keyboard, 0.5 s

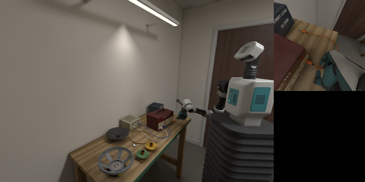R 428 574 1211, -54 84 -3, 59 41 69, 11, tips 17 28 107, 17 66 108, 7 43 74, -10 40 66, -22 39 59. Base. Camera 646, 0 22 98, 100 0 0

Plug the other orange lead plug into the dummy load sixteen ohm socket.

> d11 r5 w27 i5 l1 z2 thumb 0 -2 0
